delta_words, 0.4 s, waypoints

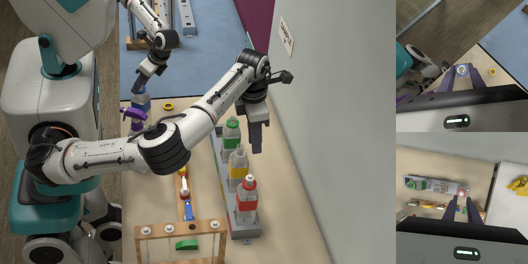R 167 872 885, 12 99 2, 13 0 -99, 28. L -190 1028 1325, -42 88 22, 46 0 89, 40. Base. Camera 1241, 1 68 73, 100 -2 0

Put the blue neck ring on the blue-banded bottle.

R right 0 L down 1 tipaway 0 open 36 B500500500
